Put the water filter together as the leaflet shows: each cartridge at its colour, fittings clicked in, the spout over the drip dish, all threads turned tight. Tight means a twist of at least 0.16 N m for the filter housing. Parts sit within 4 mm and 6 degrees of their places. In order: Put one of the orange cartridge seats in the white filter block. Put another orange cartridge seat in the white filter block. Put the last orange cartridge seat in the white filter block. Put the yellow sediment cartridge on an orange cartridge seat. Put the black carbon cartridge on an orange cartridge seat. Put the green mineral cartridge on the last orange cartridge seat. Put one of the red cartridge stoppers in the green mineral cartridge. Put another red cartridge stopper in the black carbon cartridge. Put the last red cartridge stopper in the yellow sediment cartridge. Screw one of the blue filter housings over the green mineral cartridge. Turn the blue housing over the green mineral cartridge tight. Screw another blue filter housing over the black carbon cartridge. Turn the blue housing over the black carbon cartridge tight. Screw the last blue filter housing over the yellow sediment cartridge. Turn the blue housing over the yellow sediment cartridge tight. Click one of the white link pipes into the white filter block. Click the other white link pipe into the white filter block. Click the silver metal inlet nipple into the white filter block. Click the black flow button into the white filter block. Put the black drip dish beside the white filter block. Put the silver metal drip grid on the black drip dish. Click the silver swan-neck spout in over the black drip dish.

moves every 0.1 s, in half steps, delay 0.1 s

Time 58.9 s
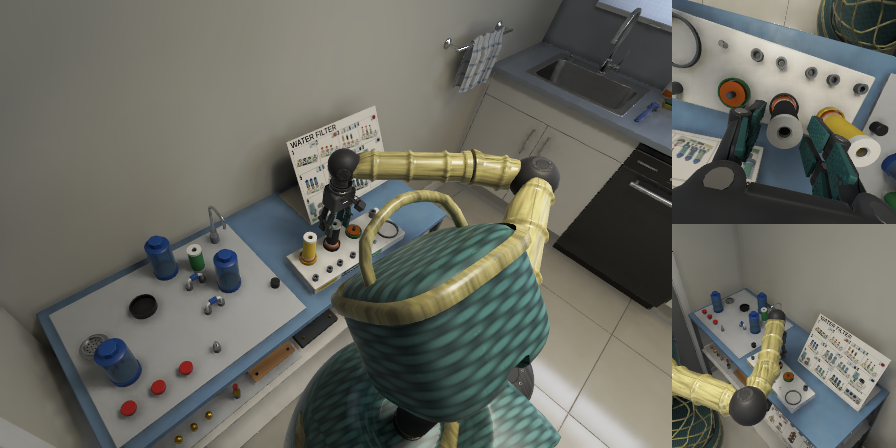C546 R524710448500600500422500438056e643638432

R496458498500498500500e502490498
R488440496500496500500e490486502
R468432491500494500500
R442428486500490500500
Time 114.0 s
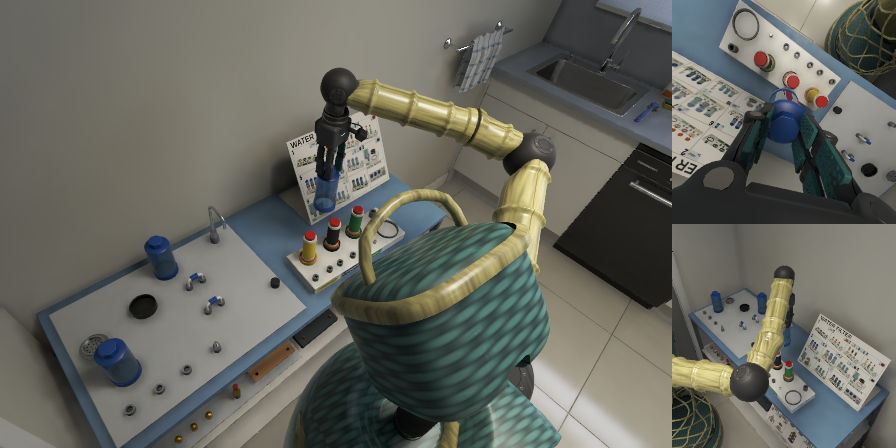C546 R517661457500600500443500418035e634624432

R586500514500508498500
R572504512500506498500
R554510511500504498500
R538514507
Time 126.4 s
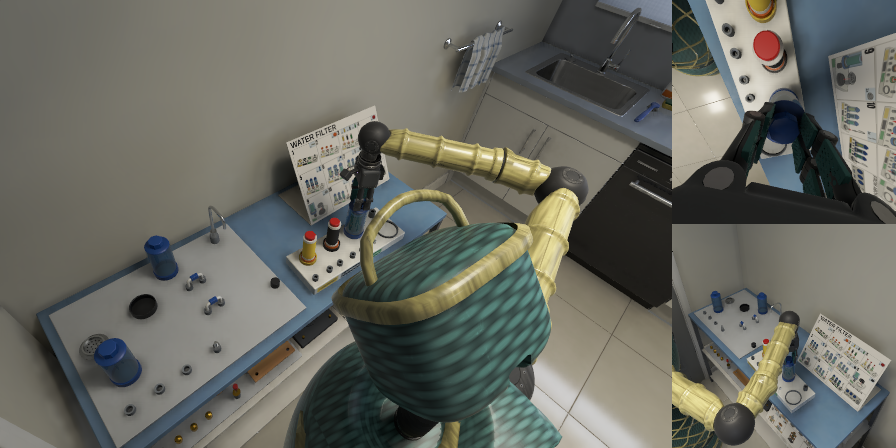C546 R543697463500600500493500600035e657638424

R496500498500598500500
R496500498500598500500
R496500498500598500500
R496500498500598500500e500498500
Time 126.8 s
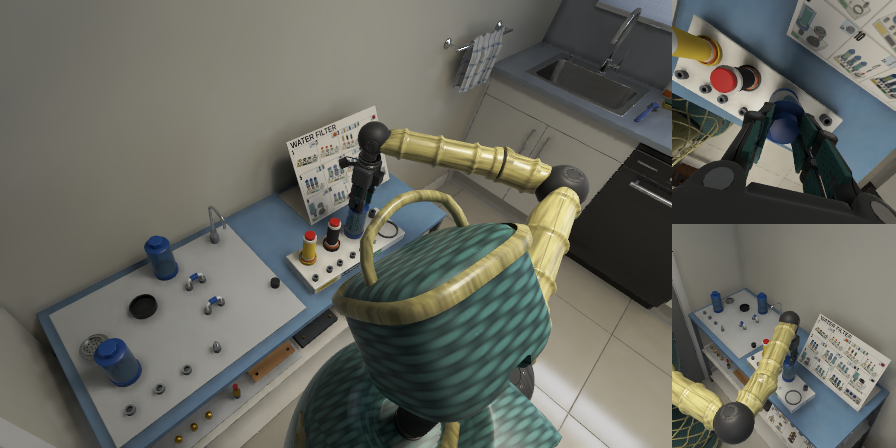C546 R543697463500600500563500577035e657637423

R496500498500598500500
R496500498500600500500
R496500498500598500500
R496500498500598500500e500498500
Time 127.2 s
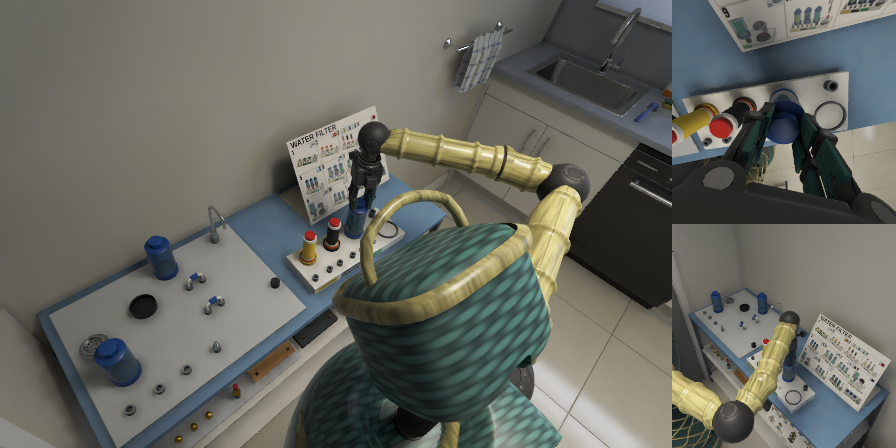C546 R543697463500600500599500513035e657635423

R496500498500598500500
R496500498500600500500
R496500498500602500515
R496500498500572500500
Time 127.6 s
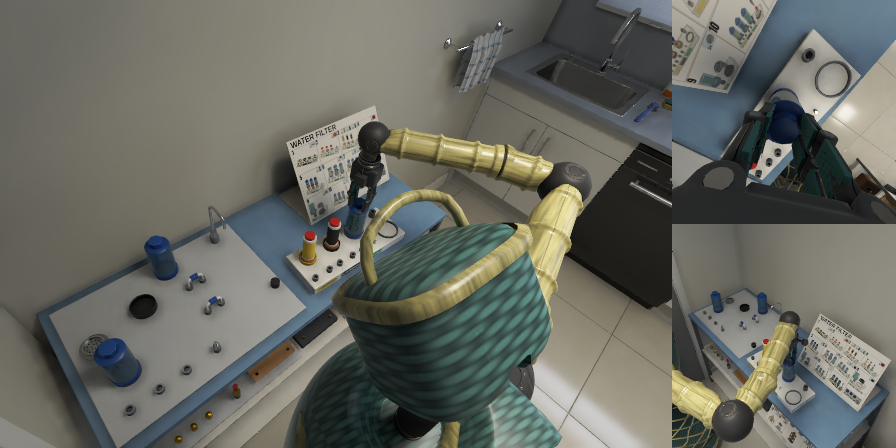C546 R543697463500600500581500442035e657634423

R496500498500530500500
R500500498
hold
R500498498500470500500e500510502
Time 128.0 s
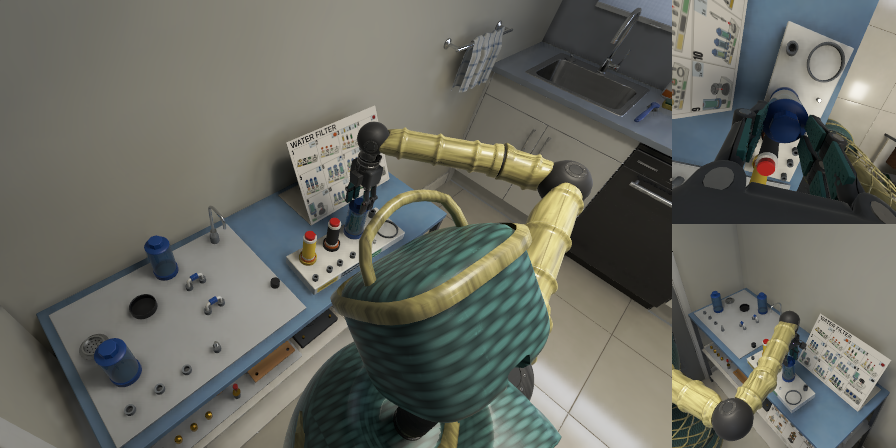C546 R542697463500600500566500425050e656633423

R498496498500430500500
R498496500500406500500
R500496500500398500500
R500498500500400500500e500510502
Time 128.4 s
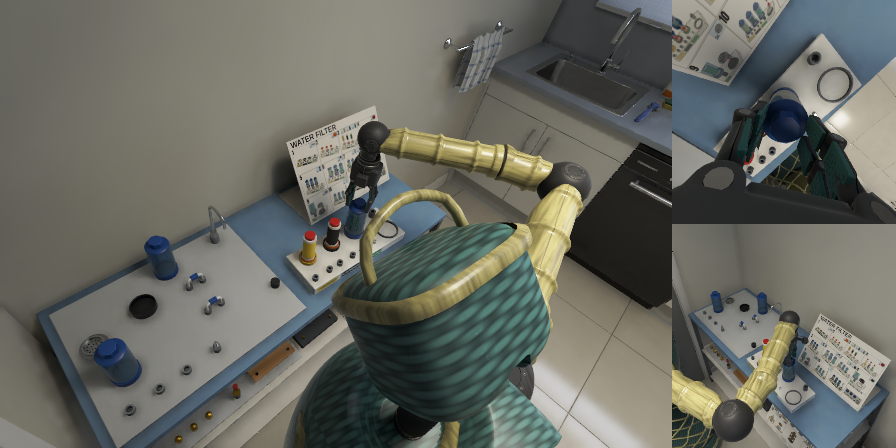C546 R542697463500600500595500470050e657634423

R500500500500402500500
R500502500500400500500
R498498498500402500500
R498498498500404500500e500510502
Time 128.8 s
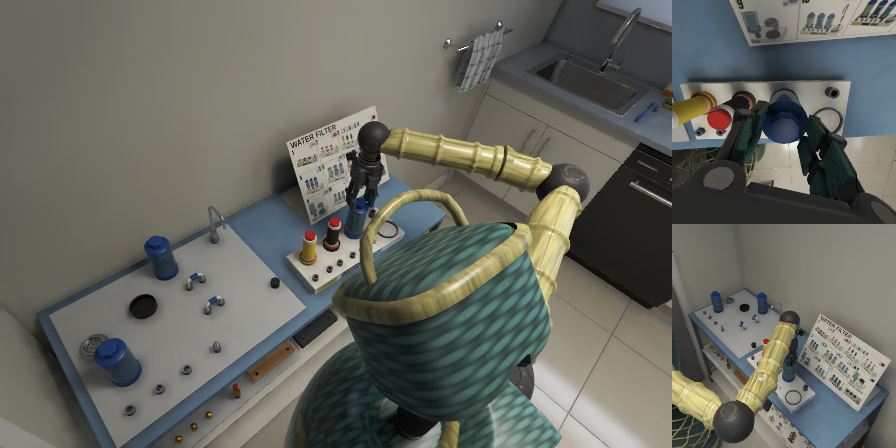C546 R543697463500600500590500544050e657636423

R498498498500402500500
R500500500500402500500
R500500500500402500500
R498500498500402500500e504510500
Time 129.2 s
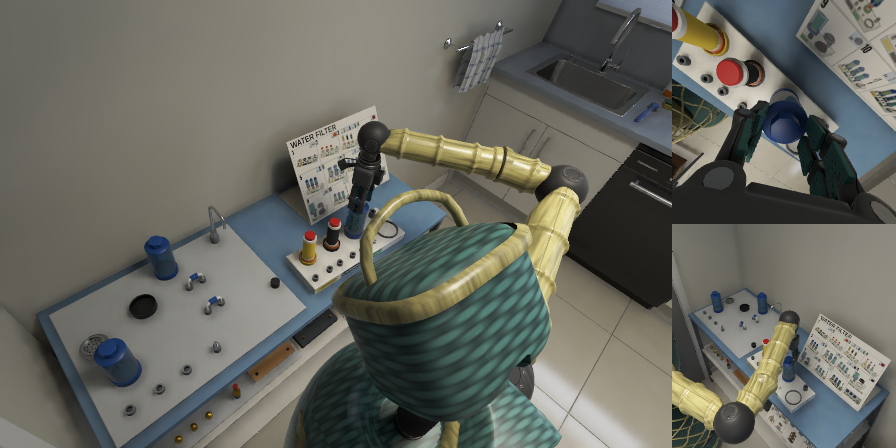C546 R543697463500600500535500594050e657637424

R498500498500402500500
R500500500500402500500
R500498500500402500500
R498498498500402500500e498506502
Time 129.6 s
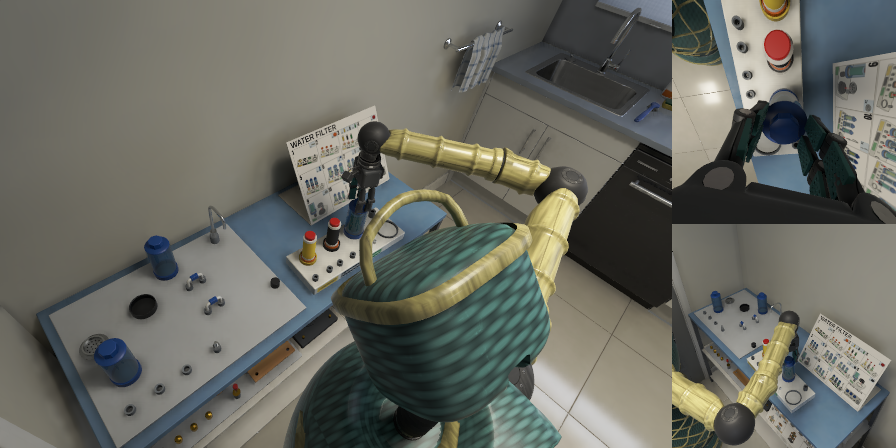C546 R543697463500600500462500592050e657638424

R498498498498404500500
R500500500498402500500
R500500500500402500500e498508502
R500500500502404500500
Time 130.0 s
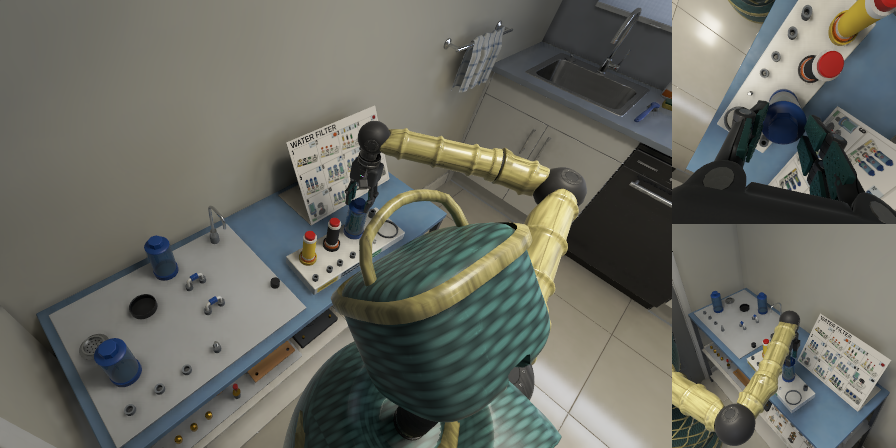C546 R542697463500600500413500549050e657639424

R498498500500402500500
R498498498500402500500
R498500498500402500500e500510502
R500502498500402500500
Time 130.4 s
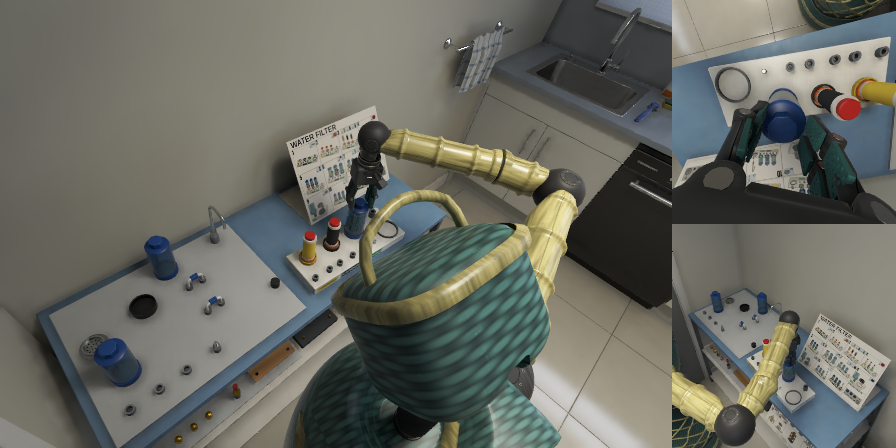C546 R542697463500600500405500468050e657640424

R500502500500402500500
R500502500500420500500
R498500500500460500500
hold
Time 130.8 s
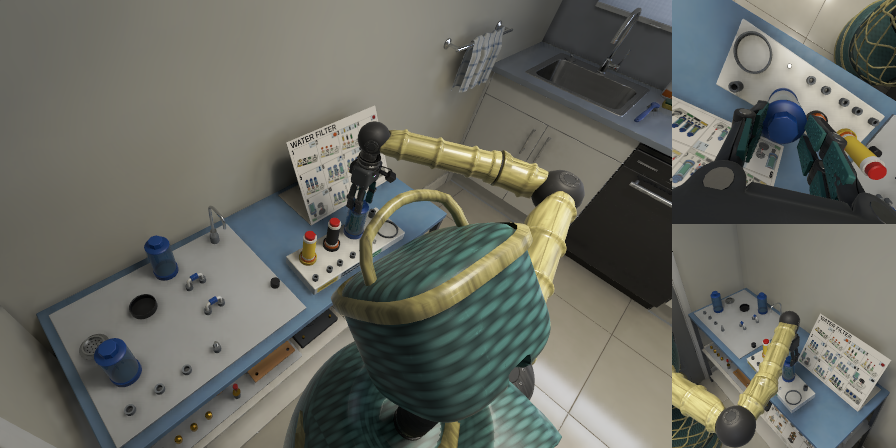C546 R543697463500600500443500418050e657641424

hold
R500500498500500500472
hold
hold
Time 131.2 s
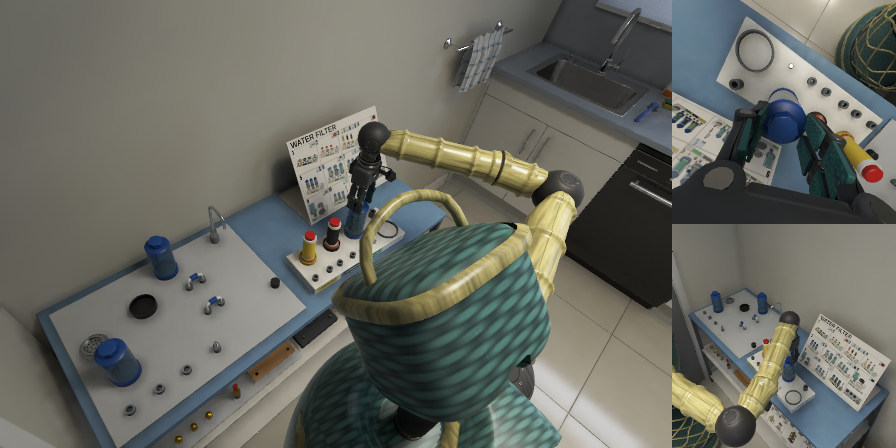C546 R542697463500600500444499417042e657641424

hold
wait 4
R498498498500542500500
R498500498500584500500e500502500
R498500498500598500500
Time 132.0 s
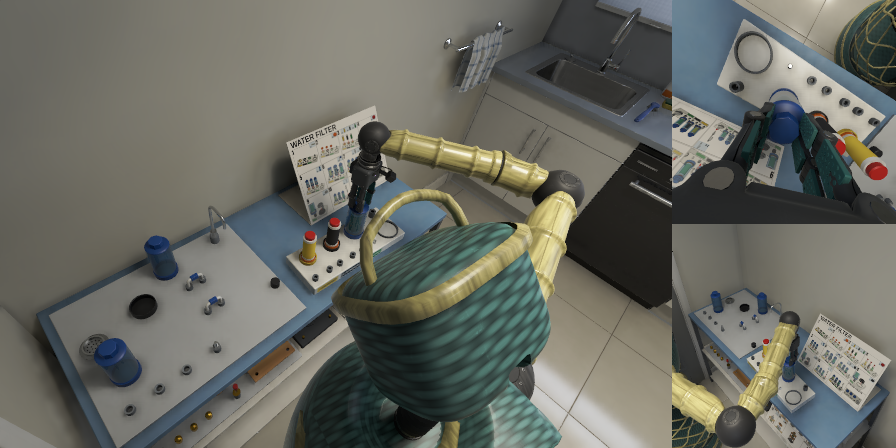C546 R543697463500600500434500425035e657641424

R498500498500598500500
R498500496500598500500
R498500496500598500500e496500502
R498500496500598500500
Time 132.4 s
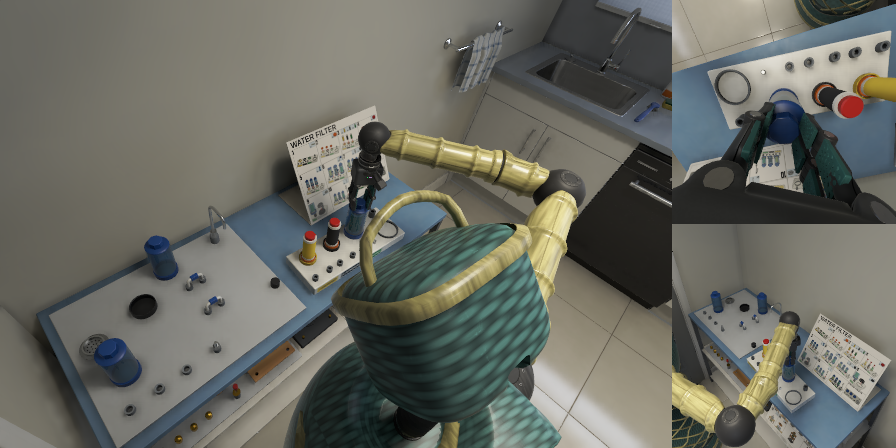C546 R543697463500600500400500491035e657640424

R496500496500598500500
R496500496500598500500
R496500498500598500500
R496500498500598500500e496500502
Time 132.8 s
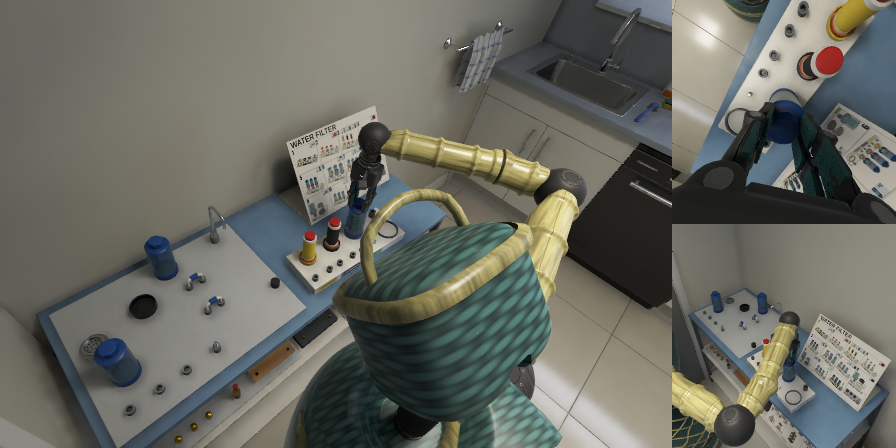C546 R543697463500600500421500561035e657639424

R496500496500598500500
R496500496500598500500
R496500498500598500500
R496500498500598500500e500498500
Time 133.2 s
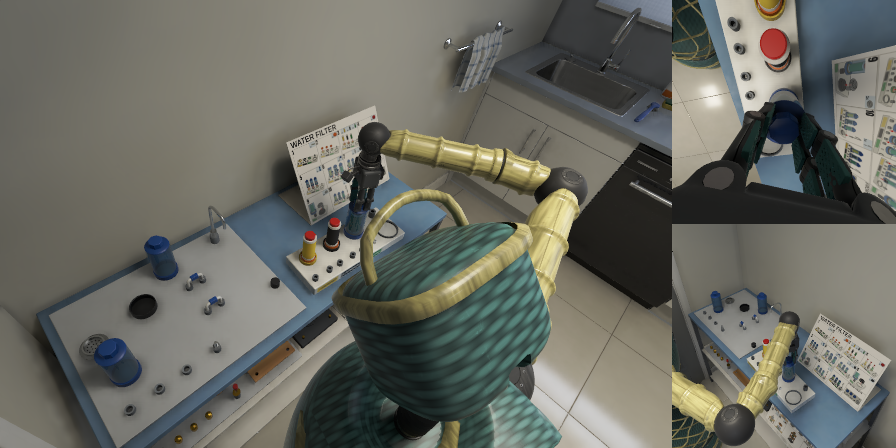C546 R543697463500600500484500599035e657638424

R496500498500598500500
R496500498500598500500
R496500498500598500500
R496500498500596500500e500498500
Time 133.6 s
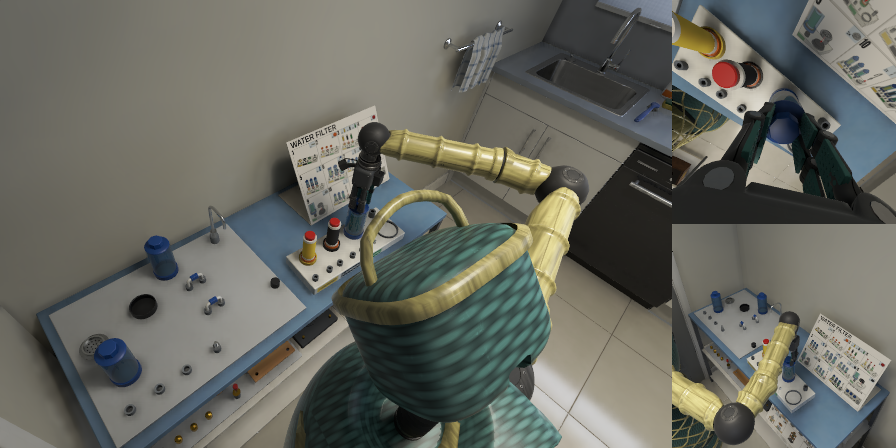C546 R543698463500600500556500583035e657637423

R496500498500598500500
R496500498500598500500
R496500498500598500500
R496500498500598500500e500498500
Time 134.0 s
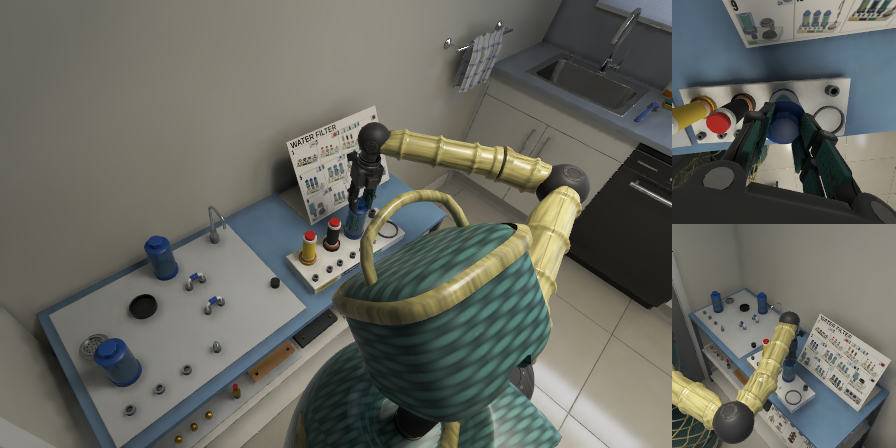C546 R543698463500600500597500523035e657636423

R496500498500598500500
R496500498500600500500
R496500498500600500515
R496500498500570500500e500500500
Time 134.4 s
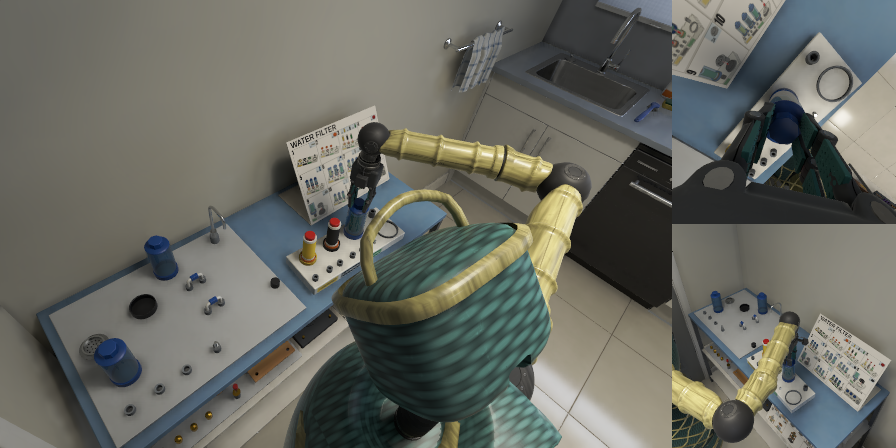C546 R543698463500600500586500449035e657634423

R498500498500528500500
R500500498500506500500
hold
R498496498500470500500
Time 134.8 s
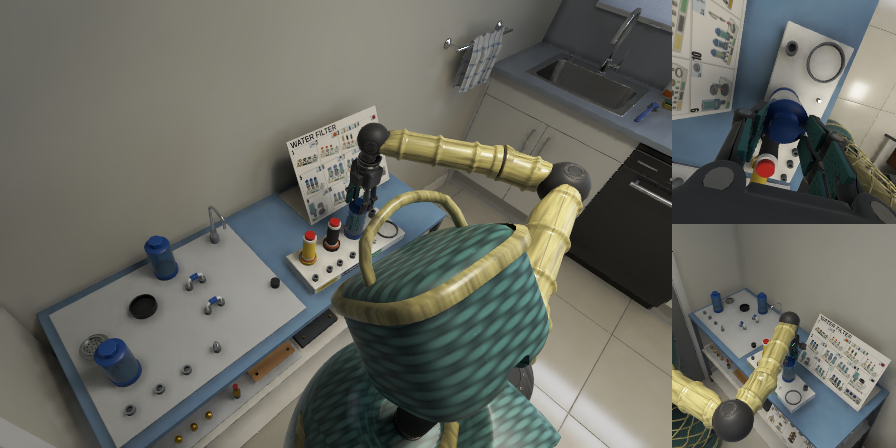C546 R542698463500600500566500425050e657634423

R498496500500428500500
R500496500500406500500
R500498500500402500500e502512502
R500500500500404500500
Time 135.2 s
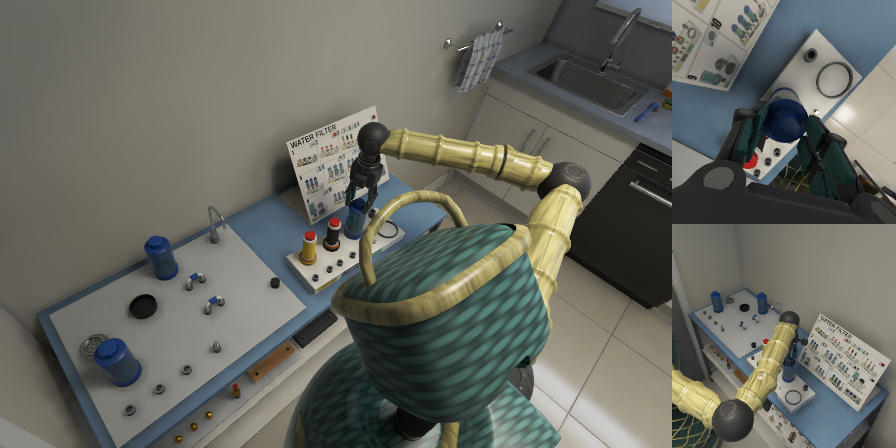C546 R542697463500600500592500461050e657634423

R500502500500402500500
R498498498500402500500
R498498498500402500500
R500500500500402500500e500510502
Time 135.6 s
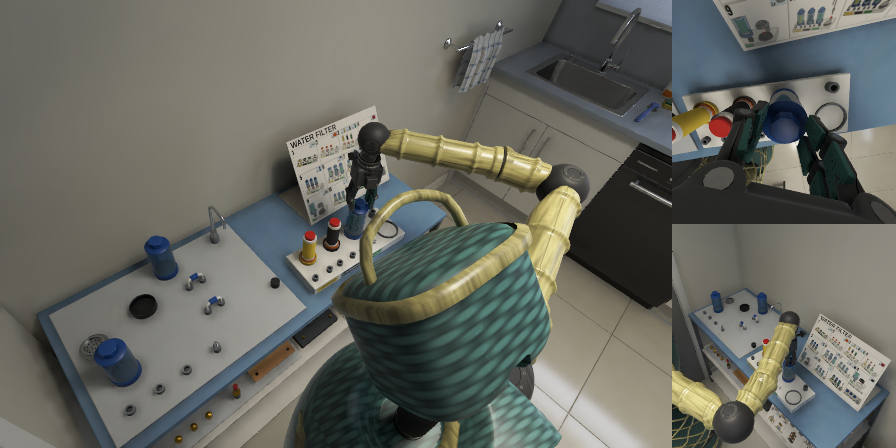C546 R543697463500600500594500534050e657636423

R500500500500402500500
R500500498500402500500
R498498498500402500500
R498498498500404500500e500510502
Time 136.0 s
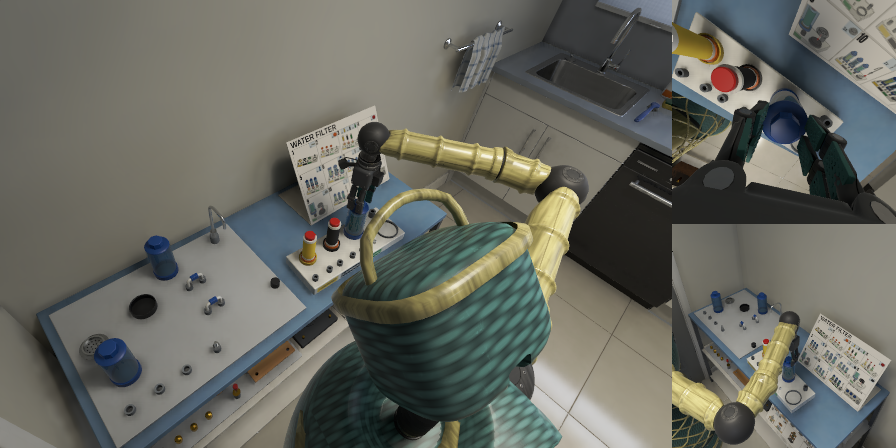C546 R543697463500600500545500589050e657637424

R498500500500402500500
R500500500500402500500
R500498500500402500500
R498498498500402500500e498508502
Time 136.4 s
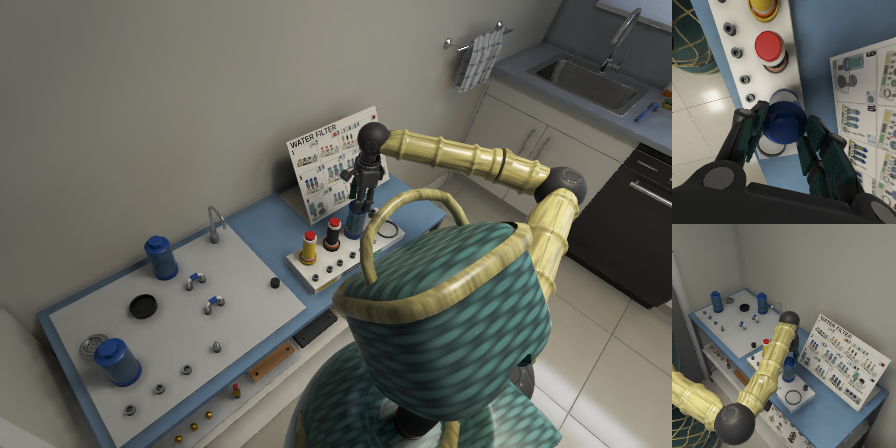C546 R543697463500600500472500596050e657638424

R498500498500402500500
R500502500500404500500
R500498500500404500500
R500498498500402500500e502508500
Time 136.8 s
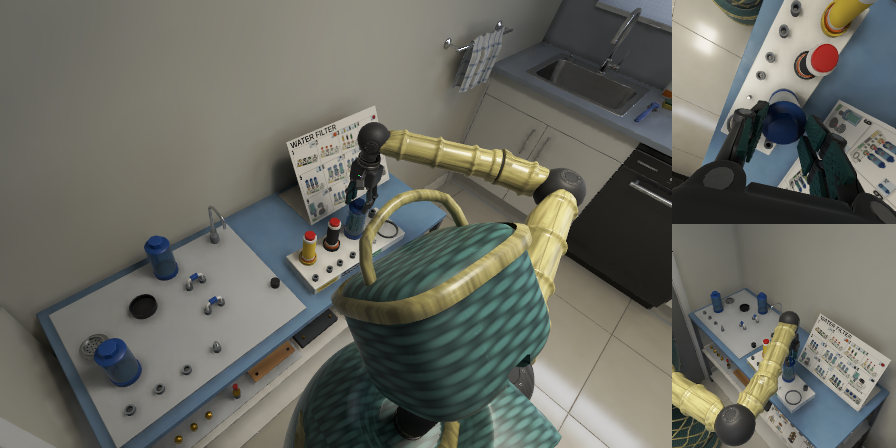C546 R542697463500600500414500552050e657640424

R498498498500402500500
R500500500500402500500
R500500500500402500500
R500500498500402498500e496510504
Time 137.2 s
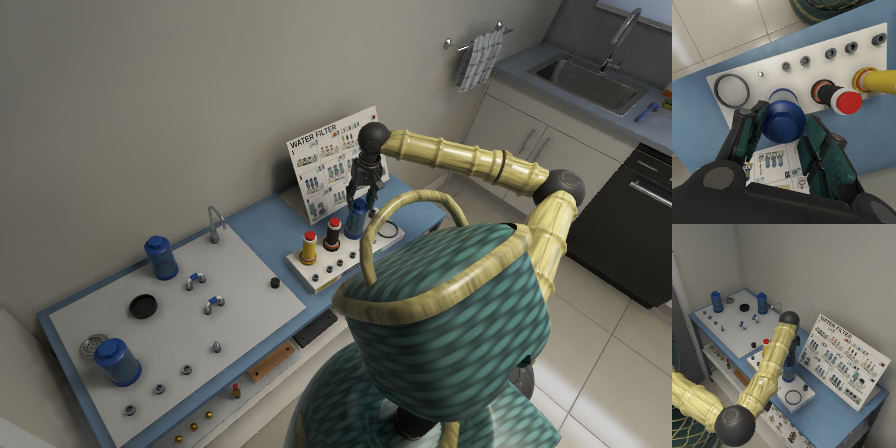C546 R542697463499600500402499479050e657641424

R498502498500402498500
R498502500500418500500
R500502500500456500500
hold
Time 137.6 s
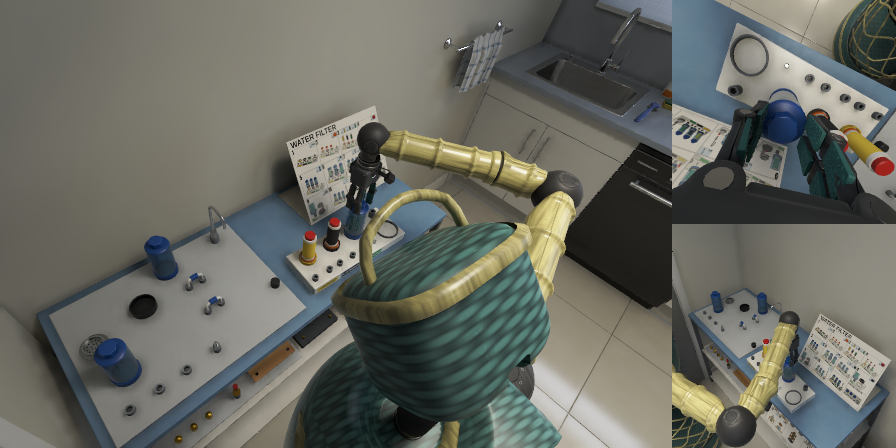C546 R542698463500600500439500421050e657642424

hold
R498500500500500500472
hold
hold
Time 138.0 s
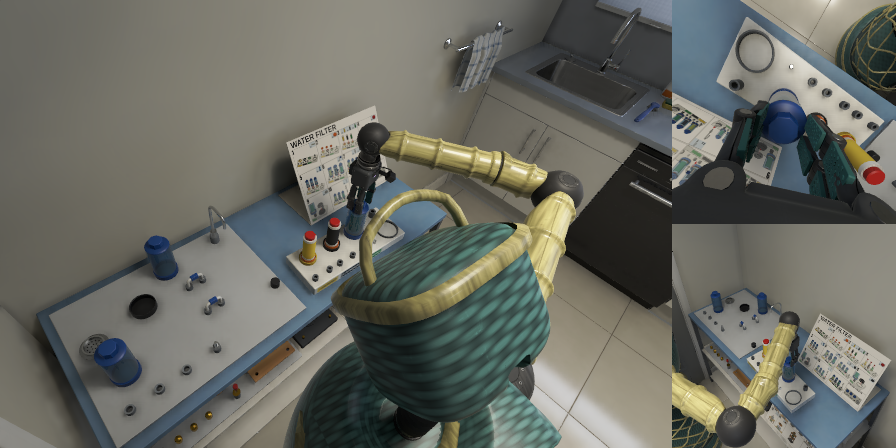C546 R543698463500600500444500417045e657642424

hold
hold
hold
R498498498500542500500
R498498498500584500500
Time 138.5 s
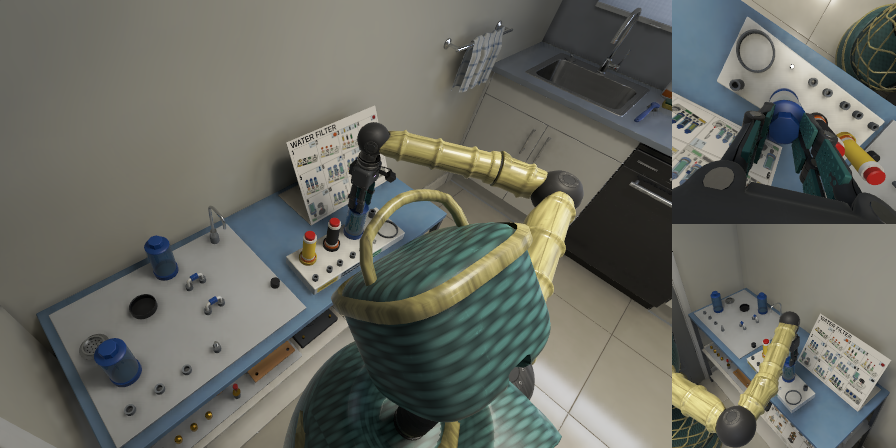C546 R543698463500600500440500420035e657642424

R498498496500598500500e504500498
R498498496500598500500
R498498496500598500500
R498498496500600500500
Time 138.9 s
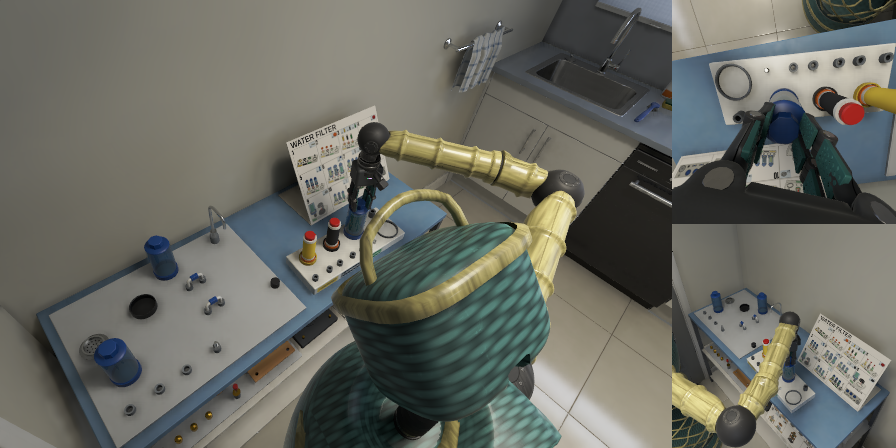C546 R543698463500600500402500481035e657641424

R498500496500600500500e498496500
R498500496500598500500
R496500496500598500500
R496500496500598500500e500500500
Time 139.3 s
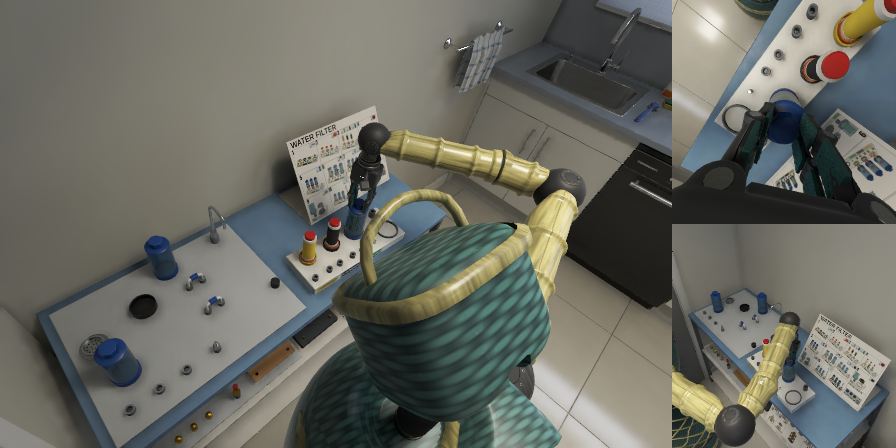C546 R543698463500600500415500553035e657640424

R496500496500600500500
R496500496500598500500
R496500496500598500500
R496500496500600498500e498498502
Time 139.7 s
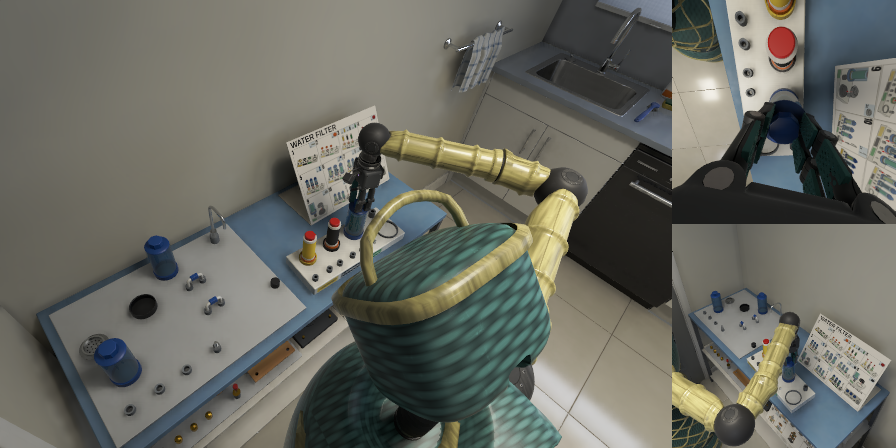C546 R543698463500600500475500597035e657639424

R496500498500598498500
R496500498500598500500
R496500498500598500500
R496500498500600500500e500500500
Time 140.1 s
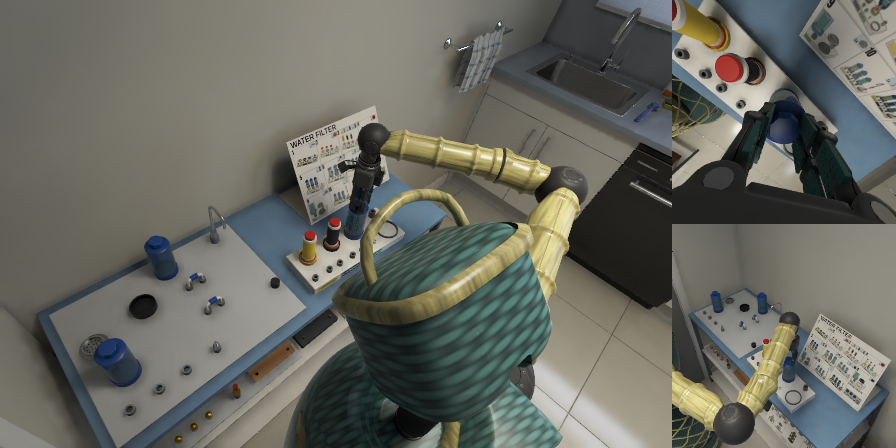C546 R543698463500600500548500588035e657638424

R496500498500598500500
R496500498500598500500
R496500498500598500500
R496500498500592500500
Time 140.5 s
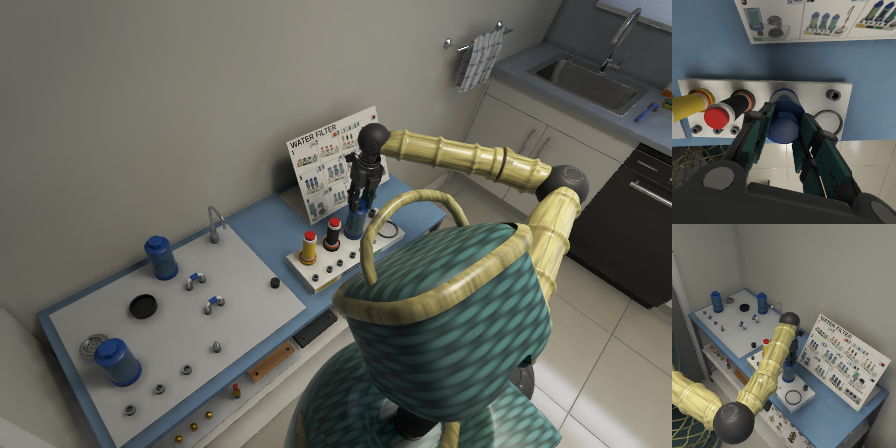C546 R543698463500600500595500531035e657637423

R496500498500558500500
hold
hold
R496498498500502500500
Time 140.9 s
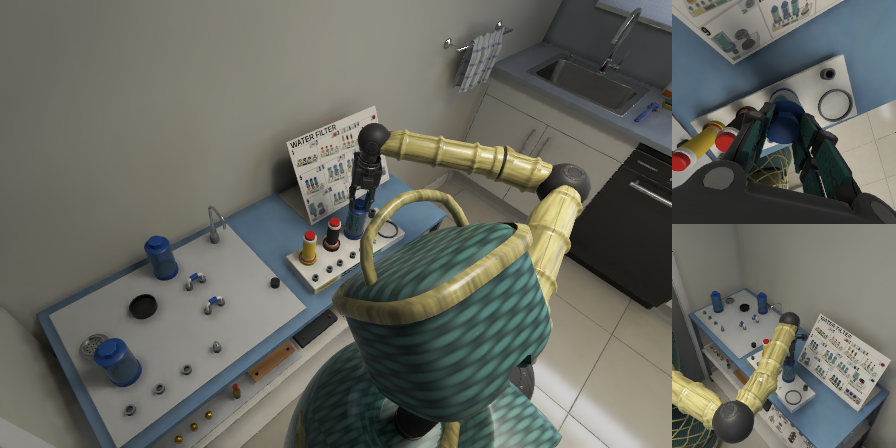C546 R543698463500600500600500498035e657635423

hold
R498498498500500500500
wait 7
R498498498500500500517
hold
hold
R500500500
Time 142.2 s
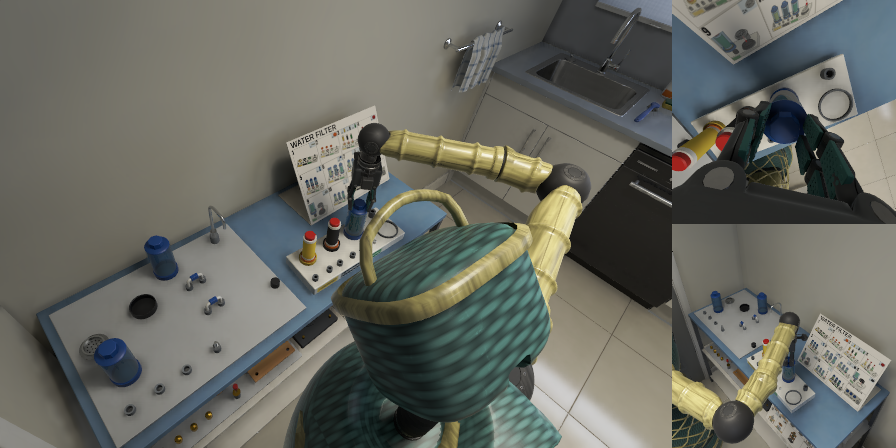C546 R543698463500600500600500497052e657635423

hold
R500492500
R498478498500502500500
R492464496500498500500
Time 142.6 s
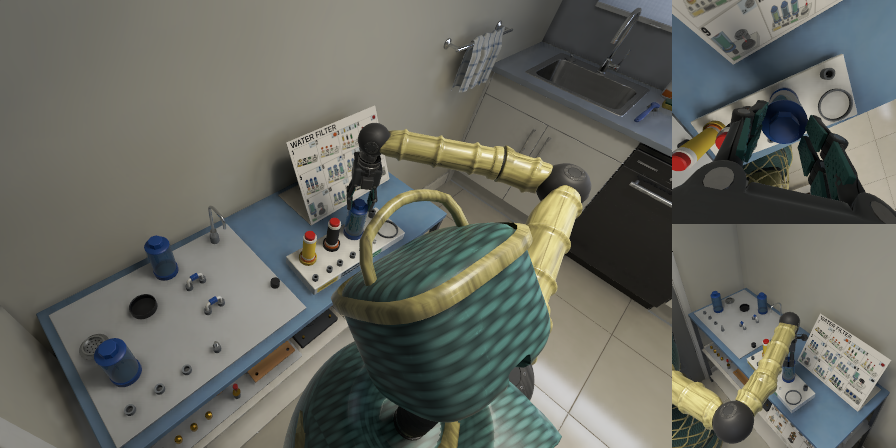C546 R543698463500600500600500497052e657635423

R486452494500492498500
R470444491500484498500
R448442485500472500500
R433452478500464500500
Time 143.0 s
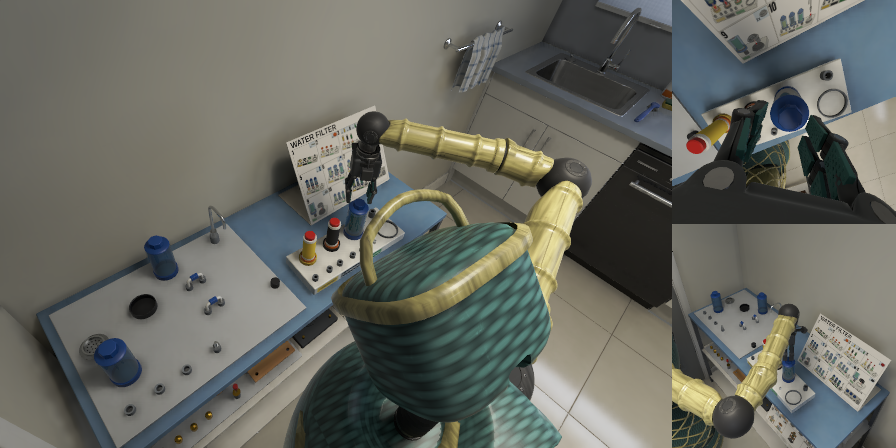C546 R539688462500600500600500503052e654631424

R423466474500462500500e439478528
R417478474500462500500e433484530
R415488474500464500500
R413496472500464500500
